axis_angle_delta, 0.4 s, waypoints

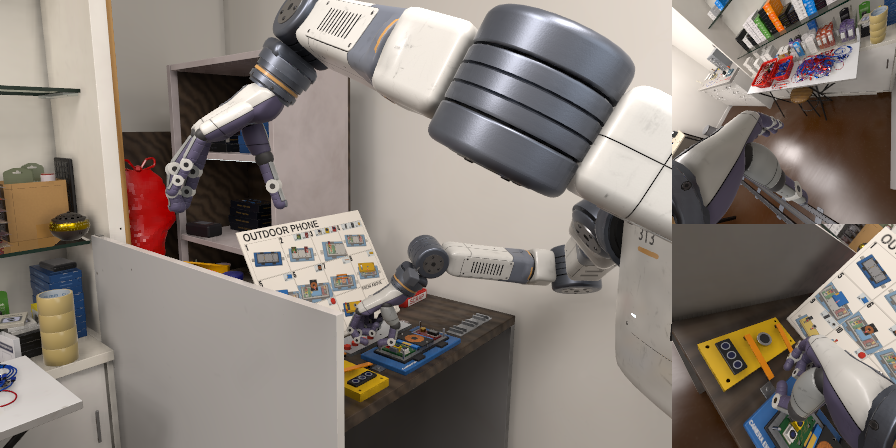R 412 -476 861, 3 11 -99, 96 -29 0, 8, tips 17 30 107, 18 63 108, 6 43 74, -10 40 66, -21 39 60. L 618 -93 1225, 0 0 -100, -100 0 0, 96, tips 15 12 123, 21 -106 124, 4 -106 125, -13 -107 122, -28 -104 102. Base. Camera 498 531 1311, -1 -98 -18, -100 1 -1

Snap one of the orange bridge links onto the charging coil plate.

right position: 3.4 3.0 -1.2; rotation: 0.08 -0.04 -1.00 23.1; gripper: 0.9; thumb: 0.0 0.0 0.0; index: 0.0 0.1 0.0; middle: 0.0 0.0 0.1; ring: 0.0 0.0 -0.1; little: 0.0 0.0 0.0
left position: 0.0 0.0 -0.1; rotation: -0.93 0.32 0.19 0.1
base: 0.0 0.0 0.0
